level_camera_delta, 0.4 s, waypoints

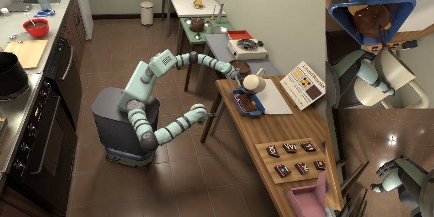R 293 909 752, 49 35 80, -19 94 -29, 32, tips 13 17 104, 18 61 105, 3 62 106. L 613 822 956, 72 -47 -52, 9 -67 74, 81, tips 11 12 102, 18 -89 104, 2 -89 105. Base. Camera 1858, 3 75 66, 100 -4 0

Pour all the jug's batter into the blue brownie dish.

R499500500500500500501t499500500i500501500m500501499 L507500493488496513493t502458503i499528504m501522499 B500500500
